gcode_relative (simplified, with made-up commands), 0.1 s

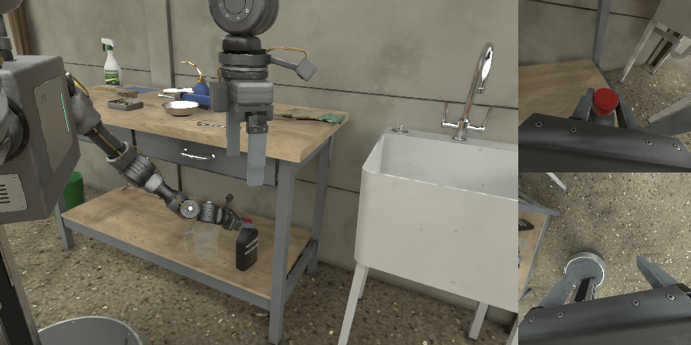R 455 -357 1042, 0 0 -100, 0 -100 0, 110. L 684 350 475, 87 17 -45, 20 -98 1, 38. Camera 331 -794 1215, 30 87 -39, 95 -31 3

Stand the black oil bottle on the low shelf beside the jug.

T2 G91 G1 X-0.2 Y0.4 Z-1.6 A0.0 B0.0 C0.0 S0.0
